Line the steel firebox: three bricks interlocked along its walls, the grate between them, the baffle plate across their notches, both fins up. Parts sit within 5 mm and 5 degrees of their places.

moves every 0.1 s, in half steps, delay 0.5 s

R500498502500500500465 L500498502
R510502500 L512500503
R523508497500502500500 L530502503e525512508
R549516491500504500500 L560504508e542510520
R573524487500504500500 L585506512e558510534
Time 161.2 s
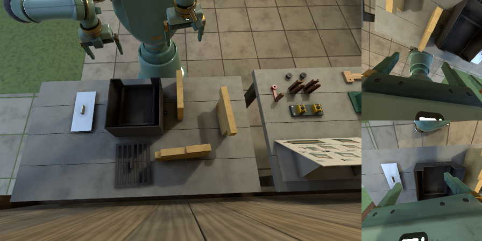C569 R420654384500600500598500521110e353616404 L503634382500600501402501478110e553596430

R588530484500506500500 L603504515
R594534484500506500500 L610506514
R597534482498506500500 L610506514
R597534482499506498500 L609506516
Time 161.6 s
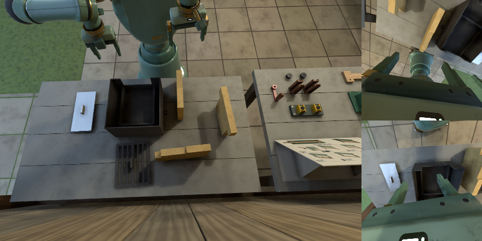C569 R425655383500600500598500519075e357616401 L509634382500600501402501478110e558597432

R597534482500508498500 L611508516
R597534482500506498500 L612506514
R599536483498506500500 L612506514
R597536482498506500500 L607506515
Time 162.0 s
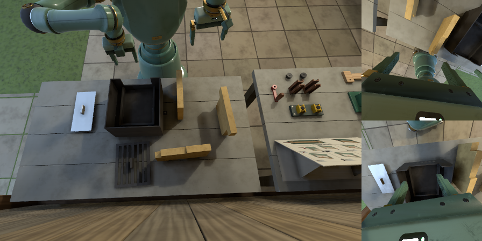C569 R444662379499600500599501516075e374618391 L531636385500600501402500478110e571601441

R597534482498506500500 L589506513
R597534482499508498500e597528501 L566504510
R595534482499508498500e599528507 L536502505
R589532482499506498500e593522514 L514500503
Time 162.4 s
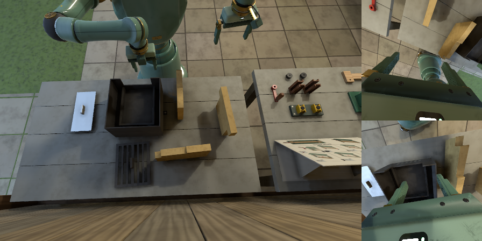C569 R464669375499600501599501511075e394622386 L554637388499600501402500479110e581605451

R574526485498504500500e578518519
R554520490498504500500
R532510493
R513504497
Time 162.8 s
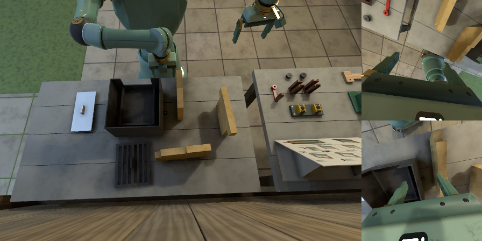C569 R484677371499600501600501505075e415627386 L569639390499600501402500478110e585608456

hold
hold
hold
hold
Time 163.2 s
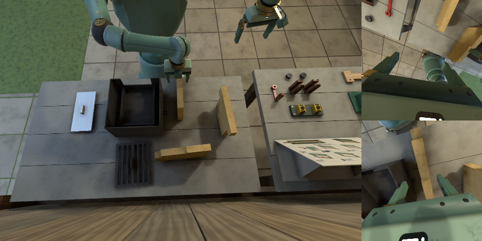C569 R497681368499600500600501503075e428629389 L569639391500600501402500478110e585608456

hold
R498498501
L500496502
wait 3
R500518500
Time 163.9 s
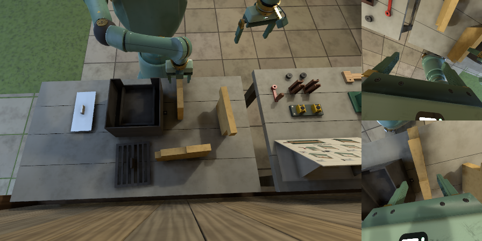C569 R497681368499600500600501503075e428629389 L569639391500600501402500478110e585608456

R499540498
R499562498
R498572500
R500564502
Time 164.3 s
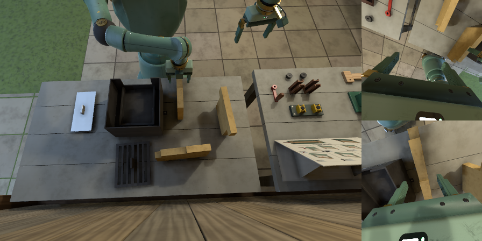C569 R497681368499600500600501503075e428629389 L569638391500600501402500478110e585608456

R500544500499500498475
R500522500
hold
R500500502
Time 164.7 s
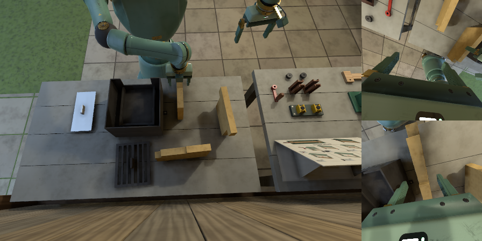C569 R497691368499600500600501503075e428636389 L569638391500600501402500478110e585608456

hold
R500500502500500500460
R500498502500500500460
R498500501500500502490
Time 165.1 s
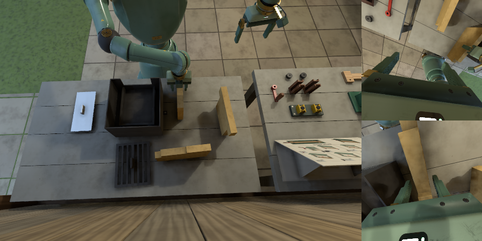C569 R496699367500600499600500503050e428640389 L569638391500600501402500478110e585608456

R498500501500500502490
R498500501500500502490
hold
hold
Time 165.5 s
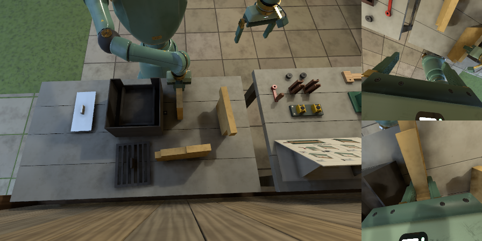C569 R497699368500600499600500503030e428640389 L569638391500600501402500478110e585608456

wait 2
R496480501
R496456501
R496420499500504500500 L498498501
R494390499499508498500e495444497
R488378497498514500500e490438500
R482380496498520500500e485434503
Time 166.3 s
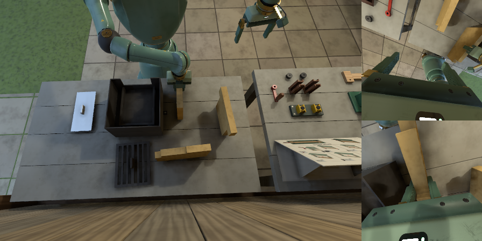C569 R496699368499600499600501503030e428640389 L569638390500600501402500478110e585608456

R477382492498528500500e482430506
R469384493498536500500e476436507
R453402489498550500500e465446502
R442426486498564500500e451464497
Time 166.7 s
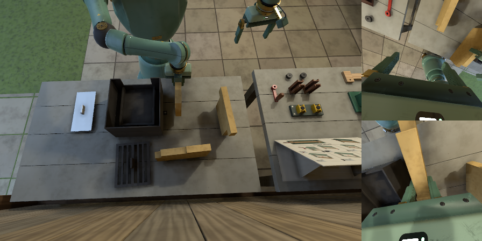C569 R495680367499600499600501497030e426629389 L569638390500600501402500478110e585608456

R436454485498570500500e444480493
R435472487499570498500e441494490
R435484487499572498500e436502491
R435490487498570500500
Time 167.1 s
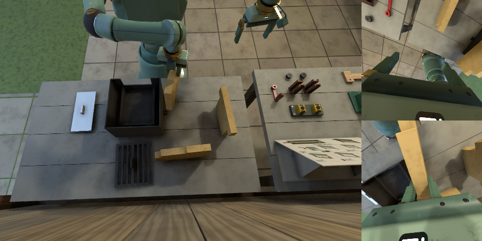C569 R489658366499600499596501471030e422617389 L569638390500600501402500478110e585608456

R435492487500570500500
R435490487499570498500
R437490487499568498500
R435492488499570498500
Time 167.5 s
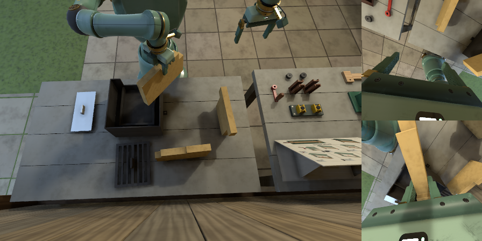C569 R474652362500600498564498423030e409615387 L569638390500600501402500478110e585608456

R437492489499570498500
R437490487499570498500
R437490487499570498500e453514505
R435490487499570498500
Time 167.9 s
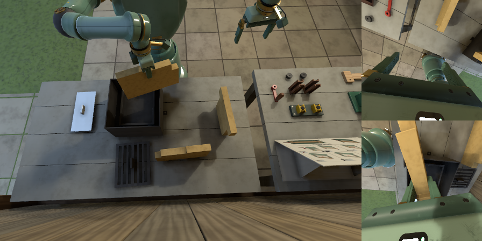C569 R462652359500600497523497403030e397617386 L569638390500600501402500478110e585608456

R435492488499568498500
R437490487499568496500e452502513
R439492487499568496500e454504514
R437490487499570496500e455500516
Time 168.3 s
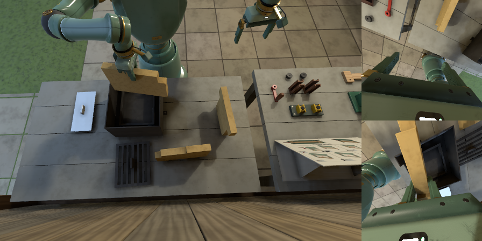C569 R449651356500600496472496404030e386620387 L569638390500600501402500478110e585608456

R437490489499570498500e454496520
R437488489499570496500e456496520
R437492489499568496500e458502519
R441494488499564496500e463502518
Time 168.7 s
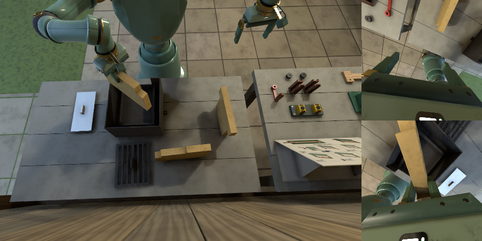C569 R435651353501600495428497431030e376622389 L569638390500600501402500478110e585608456

R461508493499542498500e472506514
R480518497498522500500e484512506
R495514503e491510504
Re498502501
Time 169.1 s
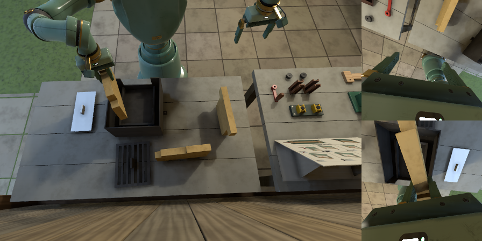C569 R421651350502600493402500481030e367622393 L569638390500600501402500478110e585608456

R501492502
hold
hold
hold
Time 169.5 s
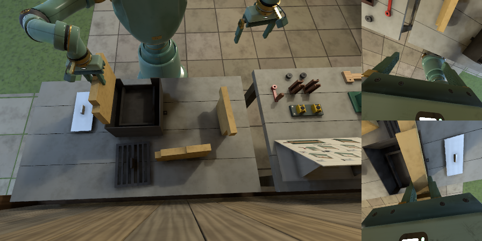C569 R416655349501600492400501497030e363625395 L569638390500600501402500478110e585608456

hold
hold
R501492506
hold
hold
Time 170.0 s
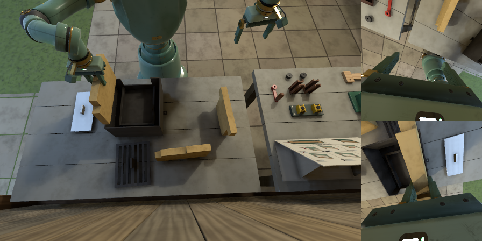C569 R417654349501600492400501497030e363625395 L569638390500600501402500478110e585608456

hold
R505502497498500500500
R509512496496502499500
R508518502
R502518509
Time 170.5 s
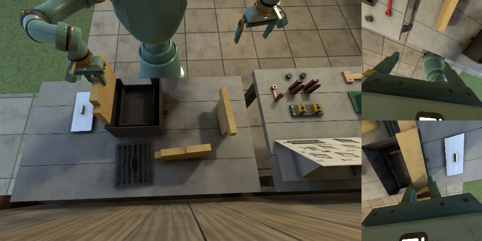C569 R417654349501600492400501496030e363625395 L569638390500600501402500478110e585608456

R499520512
R498522510502500500500
R496528501506498501500
R495534497510500500500
R491544494512500501500
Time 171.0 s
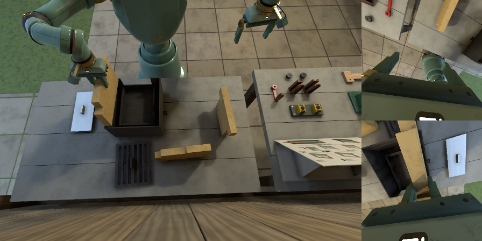C569 R418658348501600491400501497030e362628395 L569639390500600501402500478110e585608456

R489552495512500501500
R490556498
R496554501
R500548502
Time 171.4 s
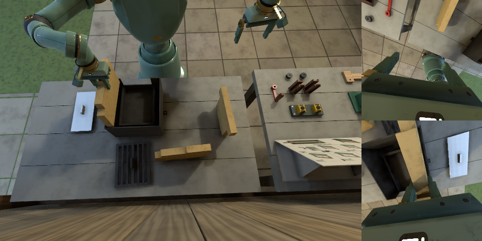C569 R417666348501600493400501497030e362632395 L569638390500600501402500478110e585608456

R501540502
R501530502
R499518504
R499506504
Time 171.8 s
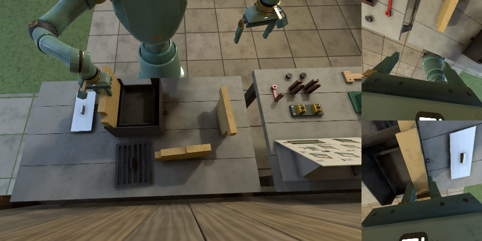C569 R416677347501600498400501497030e362638395 L569638390500600501402500478110e585608456

R499504504500500500522
hold
hold
hold
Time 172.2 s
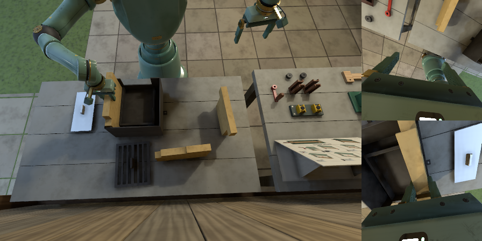C569 R416686347501600498400501497030e362642395 L569638390500600501402500478110e585608456

hold
hold
hold
R500500500
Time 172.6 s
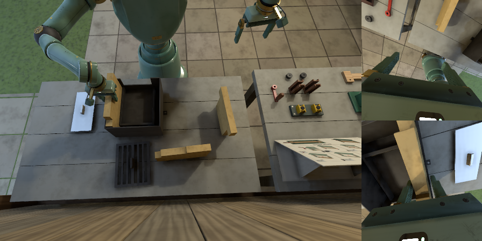C569 R416687347501600499400501497052e362642395 L569638391500600501402500478110e585608456

hold
R500500500
hold
hold
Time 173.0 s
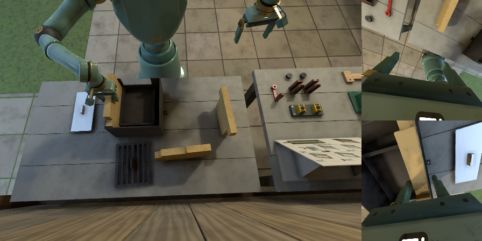C569 R416687347501600499400501497052e362642395 L569638390500600501402500478110e585608456

R500482500
R500460500
R500430500
R502414499500506500500
R514414485500528502500
R527430472501554502500
R538464462502574500500
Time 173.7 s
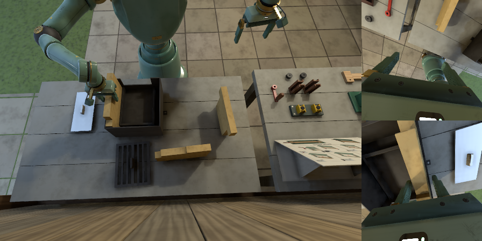C569 R416682347501600499400501497052e362640395 L569638390500600501402500478110e585608456

R543492457500586500523
R545508457500588502500e565500479
R548512456500590502500e568494481
R546520455498590501500e573500480
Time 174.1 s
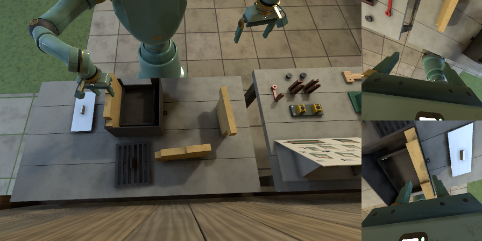C569 R419667344500600499401500516052e368631392 L569638391500600501402500478110e585608456

R546530455498590501500e574506485
R544544455498588501500
R540554460498582500500
R532550471498564500500
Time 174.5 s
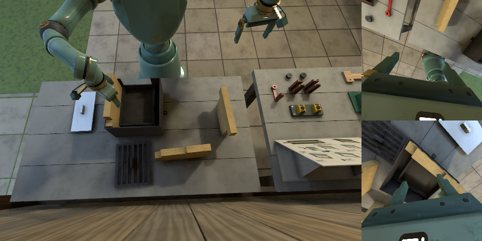C569 R428667334499600500430500571075e382630387 L569638390500600501402500478110e585608456

R522538478498544501500e549510500
R511520488498522501500
R503506497498508500500
hold
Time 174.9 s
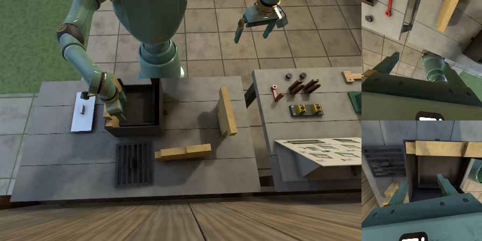C569 R438677324499600500492499600075e398633384 L569638390500600501402500478110e585608456

hold
hold
B501501501
R500498502 B503501502
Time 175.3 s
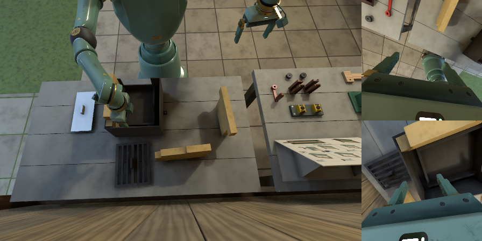C569 R440680322499600500507500600075e405634384 L569638390500600501402500478110e585608456

B505502503
B507503504
B510505505
B512506506
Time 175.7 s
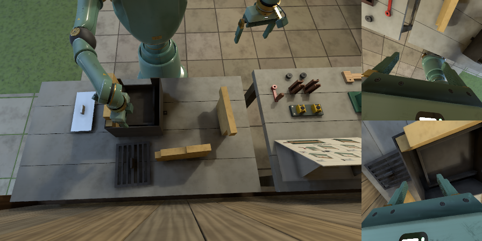C569 R440680322499600500507500600075e405634384 L569638391500600501402500478110e585608456

B513506507
B515507509
B517508510
B518508510
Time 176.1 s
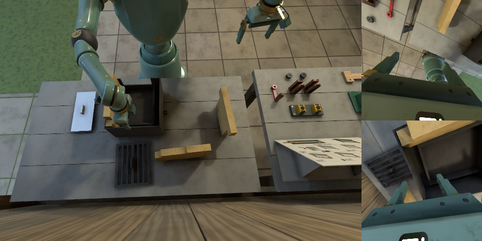C569 R444680319499600500505500600075e408634381 L572638389500600501403500477110e588608455

B519509510
B520510511
B521510512
B521510512
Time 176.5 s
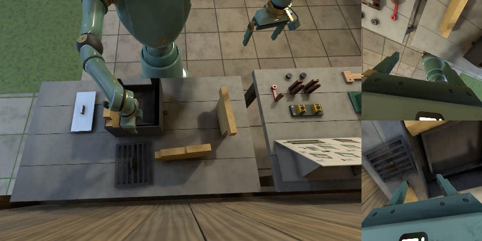C569 R454680313499600500503500600075e415634374 L580638386500600501403500475110e593608452

B521510512
B521510512
B521510512
B521510512
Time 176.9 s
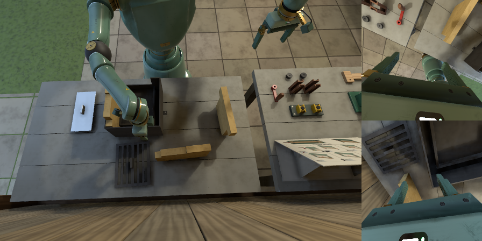C569 R465680307499600500500500600075e425634366 L589638384500600501404500472110e600608450

B520510511
B519509511
B518508510
B517508509
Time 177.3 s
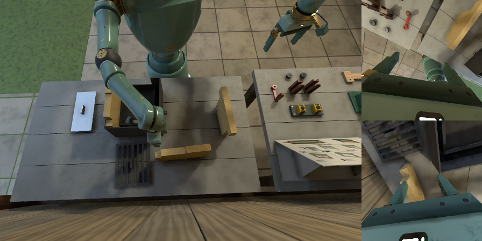C569 R479680299499600500496500600075e435634357 L600638380500600501405500468110e608608447

B515507508
B514506508
B512505507
B509505505
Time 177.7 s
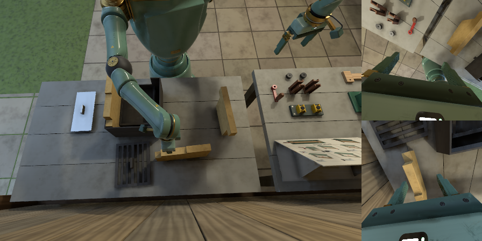C569 R490680293499600500493500600075e445634350 L608638378500600501406500465110e615608445

B507504504
B505503503
B503501502
hold
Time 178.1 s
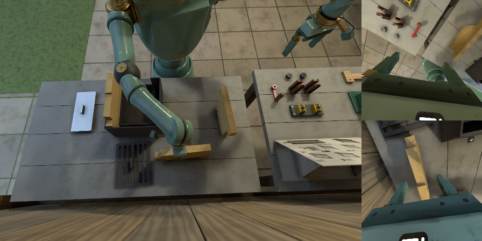C569 R498680289499600500491500600075e453634344 L615638377500600501407500463110e620608444

hold
hold
hold
hold
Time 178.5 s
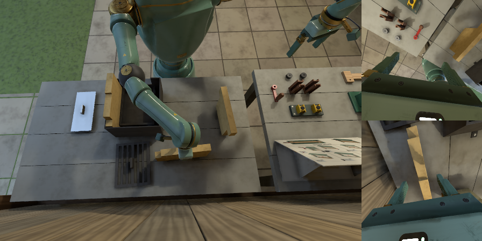C569 R502680287499600500490500599075e456634343 L617639376500600501407500462110e622608443

hold
R500518502
R500542502499500498500
R498566501
R498574500
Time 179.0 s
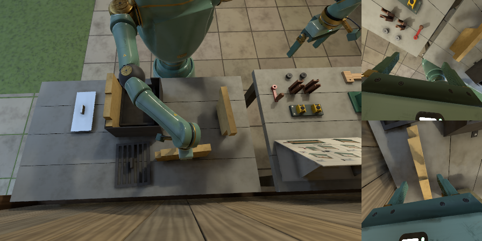C569 R502680287499600500490500599075e456634342 L617638376500600501407500462110e622608443

R500564500
R500542502500500500475
R500522502
hold
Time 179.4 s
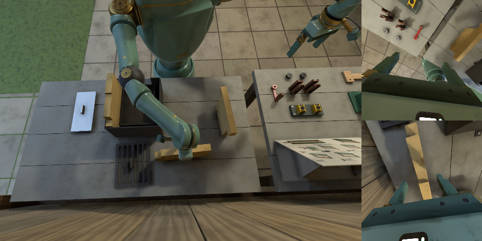C569 R501690287500600499490501599075e454639342 L617638376500600501407500462110e622608443

hold
hold
R500500502498500500460
R500500502500500500460
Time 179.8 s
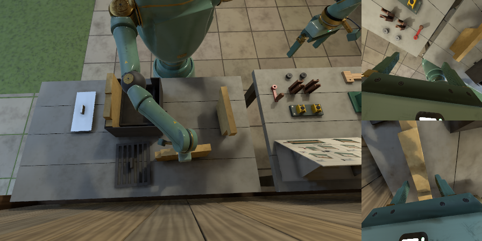C569 R501699287500600499490501599050e455645343 L617638376500600501407500462110e622608443

R500500500500500500490
R500500500500500500490
R500500500500500500490
hold
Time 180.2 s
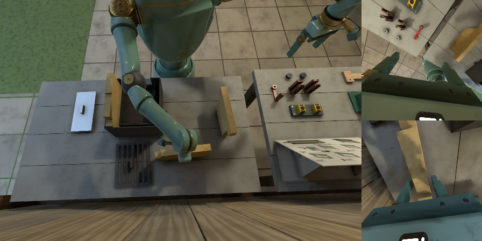C569 R502699287500600499490501599030e454645343 L617638376500600501407500462110e622608443

hold
hold
hold
R500482500 L487508493500502500465
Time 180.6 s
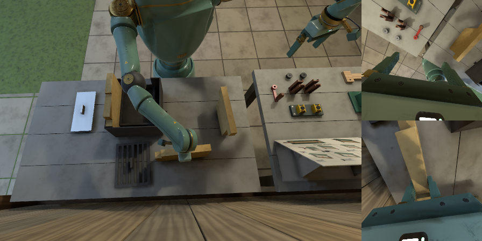C569 R502699287500600499490501599030e455645343 L617638376500600501407500462110e622608443

R498460501498498500500 L471520483500504500500
R496424509498492500500 L451534472500506500500
R489396522499486498500 L435542464498508500500
R481386537499476498500 L424550457498510500500
R474396549499466498500 L420554454500510500500
R470404559498460500500 L420556454500510500500
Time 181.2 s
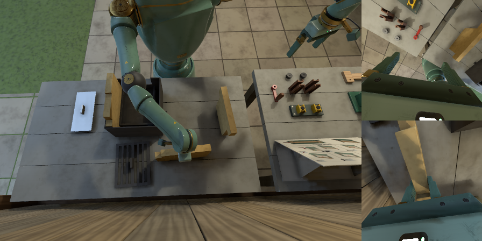C569 R502698287499600499490501599030e454644342 L616640375499600501407500463080e622609441

R467406562498460500500 L420554454498510500500
R465410570498456500500 L420554454498510501500
R461416575499452498500 L419554454498510501500
R458428580498446500500 L419556454498510500500e464536438
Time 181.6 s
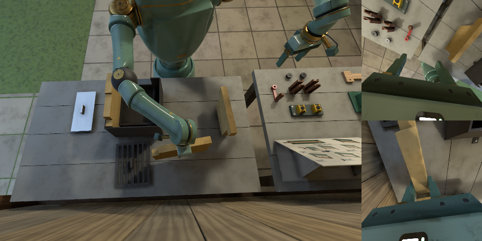C569 R499679293500600498476502597030e443633341 L602649366500600501405501469075e619613432

R452440587498442500500 L419556452498510500500e458540436
R449458595498438501500 L421556452498508501500
R448470598498436501500 L421554452498508501500
R447480600497434503500 L422554455498510500500
